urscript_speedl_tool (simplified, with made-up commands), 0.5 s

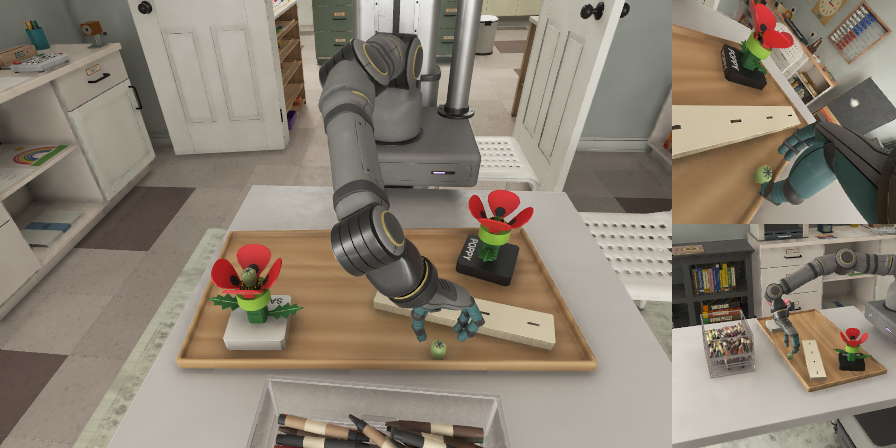R 124 461 365, 0 100 0, 99 0 13, 41, tips 12 13 104, 17 66 105, 4 66 105. Base. Camera 518, -3 59 81, 100 5 0

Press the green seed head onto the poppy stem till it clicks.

speedl(in_tool([0.000, 0.001, 0.047, 0.00, 0.00, 0.00]), a=5)
rq_move(177)
set_thumb([0.000, 0.011, 0.000])
set_index([0.000, -0.011, 0.000])
set_middle([0.000, -0.014, 0.000])
set_base([0.000, 0.000, 0.000])
